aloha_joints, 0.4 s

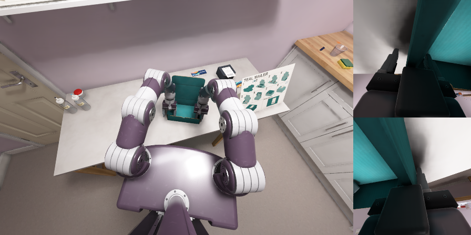R joints -12 65 24 62 6 50 9, 443 -91 22, -34 1 -94, -2 -100 0, 26. L joints -8 67 17 67 4 51 5, 439 127 25, -38 0 -93, 0 -100 0, 70. Torso joints 806. Base. Camera 3 9 843, 46 7 -88, 14 -99 0
[-0.132, 1.170, 0.300, 1.170, 0.062, 0.888, 0.086, 0.75, -0.207, 1.126, 0.413, 1.076, 0.104, 0.871, 0.150, 0.28, 0.806, 0.000, 0.000, 0.000]

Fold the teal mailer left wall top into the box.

[-0.111, 1.194, 0.286, 1.144, 0.051, 0.920, 0.065, 0.32, -0.208, 1.174, 0.392, 1.038, 0.105, 0.925, 0.150, 0.28, 0.805, 0.000, 0.000, 0.000]
